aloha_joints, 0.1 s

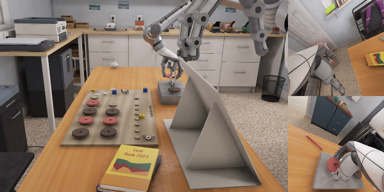R joints 52 98 -81 97 124 -87 -144, 345 -610 89, 0 0 -100, -82 58 0, 50, tips 13 17 134, 26 84 136, 7 83 136, -11 46 60. L joints 62 65 -31 120 65 -98 57, 638 283 389, 0 0 -100, -100 0 0, 104, tips 9 10 133, 25 -112 135, 6 -113 135, -11 -113 131. Torso joints 653. Base. Camera 864 626 453, -27 -90 -34, -96 28 2
[1.078, 1.126, -0.533, 2.090, 1.139, -1.715, 0.996, 1.00, 0.009, 0.010, 0.133, 0.025, -0.112, 0.135, 0.006, -0.113, 0.135, -0.011, -0.113, 0.131, 0.907, 1.712, -1.422, 1.695, 2.160, -1.516, -2.515, 0.48, 0.013, 0.017, 0.134, 0.026, 0.084, 0.136, 0.007, 0.083, 0.136, -0.011, 0.046, 0.060, 0.653, 0.000, 0.000, 0.000]

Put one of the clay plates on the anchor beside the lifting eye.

[1.075, 1.127, -0.533, 2.092, 1.137, -1.713, 0.997, 1.00, 0.009, 0.010, 0.133, 0.025, -0.112, 0.135, 0.006, -0.113, 0.135, -0.011, -0.113, 0.131, 0.920, 1.686, -1.479, 1.680, 2.152, -1.470, -2.531, 0.34, 0.010, 0.033, 0.131, 0.025, 0.075, 0.135, 0.006, 0.076, 0.134, -0.011, 0.046, 0.060, 0.654, 0.000, 0.000, 0.000]
